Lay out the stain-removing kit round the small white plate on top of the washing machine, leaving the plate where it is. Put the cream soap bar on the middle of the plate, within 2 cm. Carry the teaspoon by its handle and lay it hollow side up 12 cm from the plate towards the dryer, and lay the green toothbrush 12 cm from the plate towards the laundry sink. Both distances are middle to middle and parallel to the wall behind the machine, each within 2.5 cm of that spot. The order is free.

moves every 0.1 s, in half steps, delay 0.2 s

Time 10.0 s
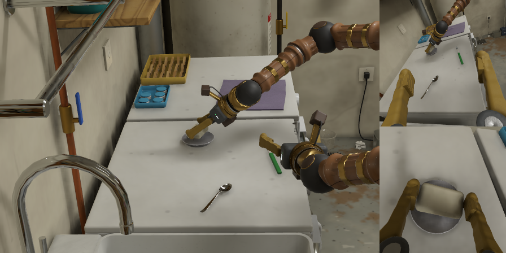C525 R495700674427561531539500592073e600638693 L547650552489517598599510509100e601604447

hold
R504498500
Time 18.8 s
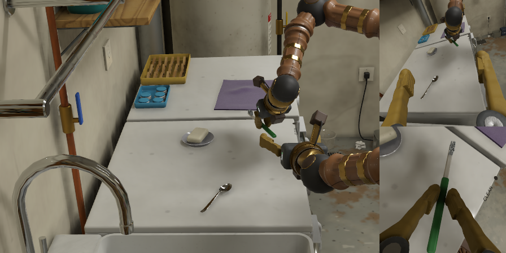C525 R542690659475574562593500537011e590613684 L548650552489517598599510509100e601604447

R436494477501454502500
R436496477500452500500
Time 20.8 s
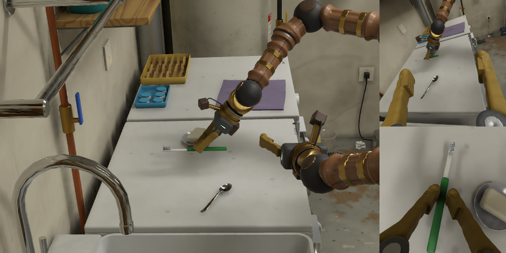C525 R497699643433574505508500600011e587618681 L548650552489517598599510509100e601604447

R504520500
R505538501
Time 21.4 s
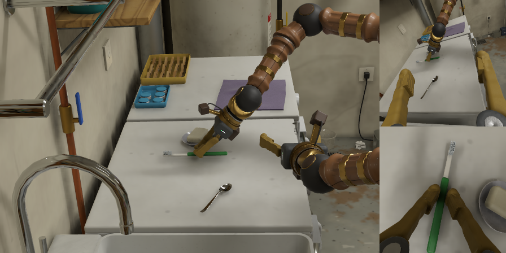C525 R496705643433574505508500600011e586622680 L548650552489517598599510509100e601604447

hold
hold
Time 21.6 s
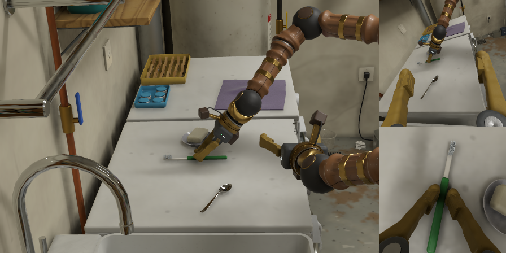C525 R496706643433574505508500600011e586623680 L548650552489517598599510509100e601604447

R505500501502500499521
hold
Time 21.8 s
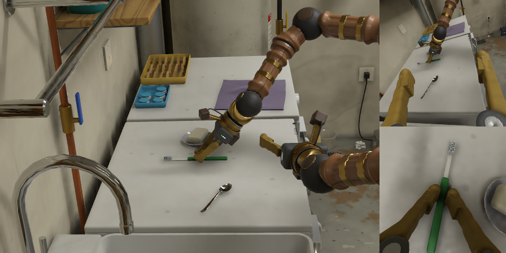C525 R496707643433574505508500600011e586623680 L548650552489517598599510509100e601604447

hold
hold
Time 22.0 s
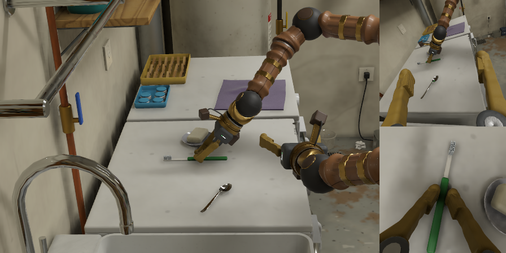C525 R496707643433574505508500600015e586623680 L548650552489517598599510509100e601604447

hold
hold
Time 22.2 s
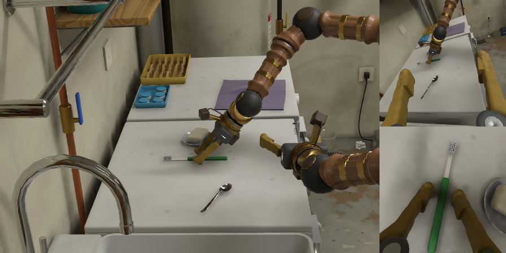C525 R496706643433574505508500600032e586623680 L548650552489517598599510509100e601604447

R511472499
R516442496500496500500
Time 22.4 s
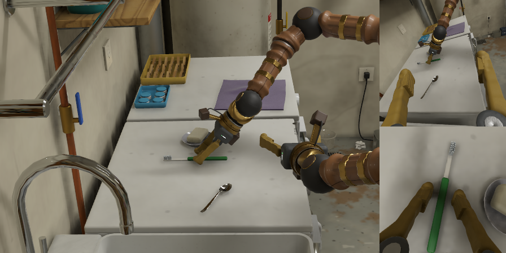C525 R496706643433574505508500600032e586623680 L548650552489517598599510509100e601604447

R520418479500482500500
R524416461499468503500e507460505
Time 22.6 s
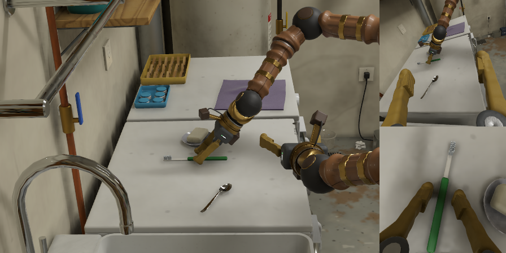C525 R497705643433574505508500600032e587620681 L548650552489517598599510509100e601604447

R523432443499458503500e504468500
R521454428499452503500
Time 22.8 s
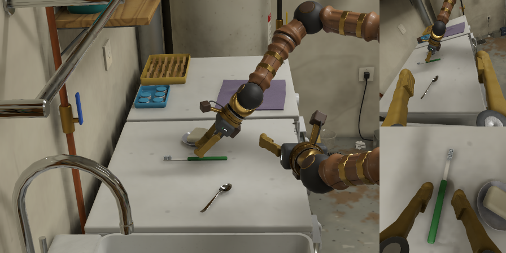C525 R498697641433574502503500600032e589615683 L548650552489517598599510509100e601604447

R521474419499452503500
R519486413499450503500
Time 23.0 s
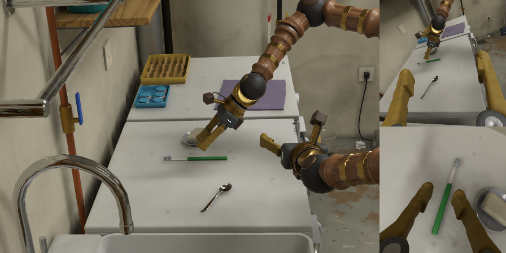C525 R500691636432573493490500599032e590613684 L548650552489517598599510509100e601604447

R521496412498450501500
R523500411498450501500
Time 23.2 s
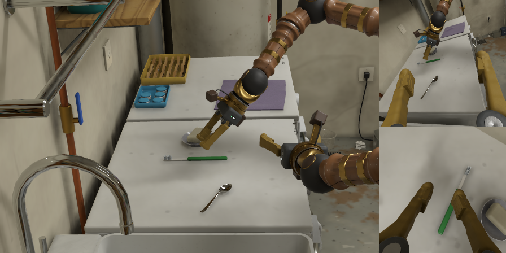C525 R501689629433572483476500597032e590611683 L548650552489517598599510509100e601604447

R525504410498450501500
R528508408497450502500
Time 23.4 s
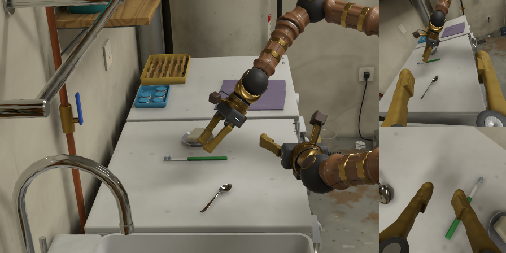C525 R502689622436572473462500592032e588610681 L548650552489517598599510509100e601604447

R529514410497450502500
R525516414497452502500e445440354
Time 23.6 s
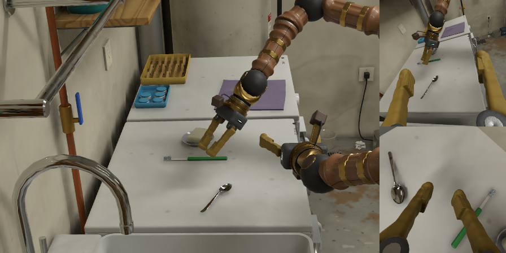C525 R503689616439572466452500587032e587609679 L548650552489517598599510509100e601604447

R521518419496454505500e443448335
R522524421498454504500e447472339
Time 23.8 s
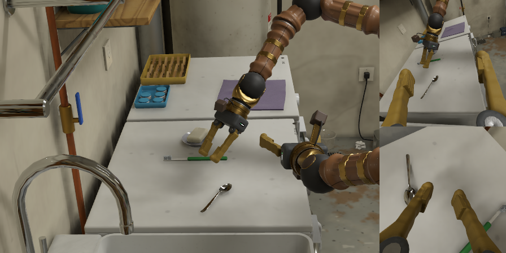C525 R504690607446571454436501577032e583604670 L548650552489517598599510509100e601604447

R522532425498462504500e454506363
R521538435498472501500e462532397
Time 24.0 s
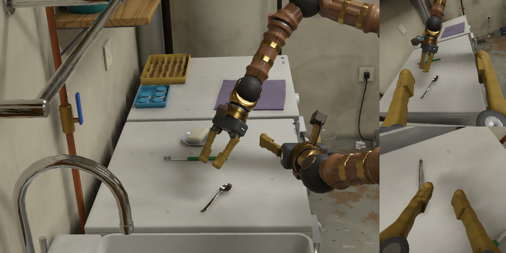C525 R505691600452569446426501567032e579599659 L548650552489517598599510509100e601604447

R518530455
R513516479500494500500
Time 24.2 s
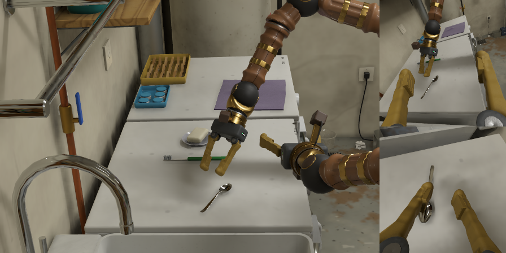C525 R505693595456569442420500560032e578599655 L548650552489517598599510509100e601604447

R510506494
hold
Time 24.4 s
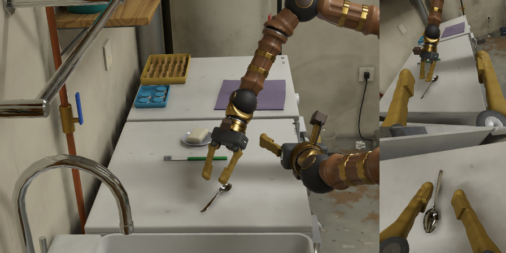C525 R506696590460569439417501555032e576601650 L548650552489517598599510509100e601604447

hold
hold
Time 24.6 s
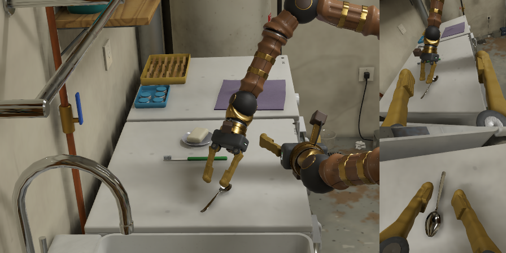C525 R507696589461569439416500554032e576601650 L548650552489517598599510509100e601604447

hold
R506502503
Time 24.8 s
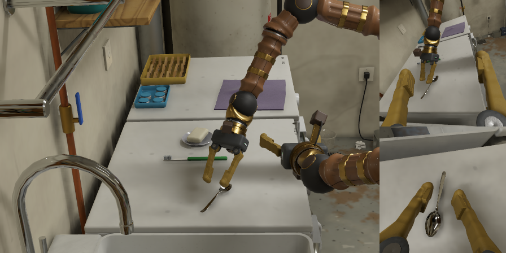C525 R507696589461569439416500554032e576601650 L548650552489517598599510509100e601604447

hold
hold
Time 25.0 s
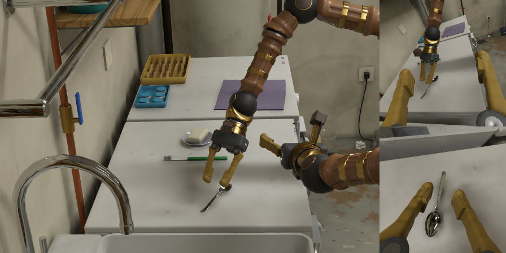C525 R507696589461569439416500554032e576601650 L548650552489517598599510509100e601604447

R501518495498504501497
R497536486
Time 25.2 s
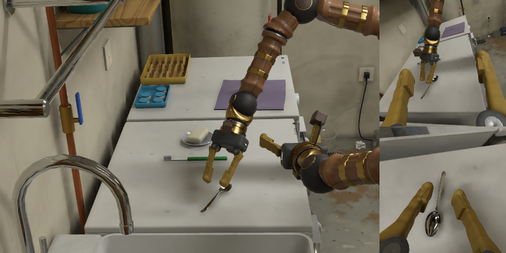C525 R507697589461569439416501554032e576602650 L548650552489517598599510509100e601604447

R495548482498506501500
R497548483
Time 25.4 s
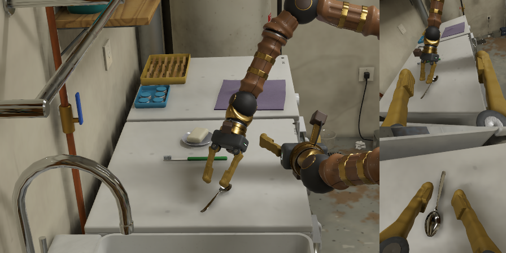C525 R507697589461569439416500555031e576602650 L548650552489517598599510509100e601604447

R500540488
R503530494
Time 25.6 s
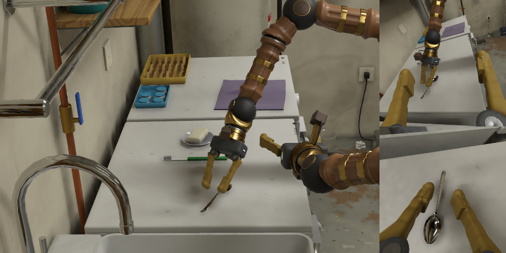C525 R505702587460568439417501556029e574609649 L548650552489517598599510509100e601604447

R508518498
hold
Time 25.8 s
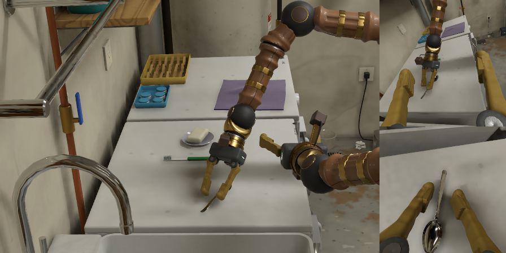C525 R504705586459568439417501556029e573612648 L548650552489517598599510509100e601604447

R510506501
hold
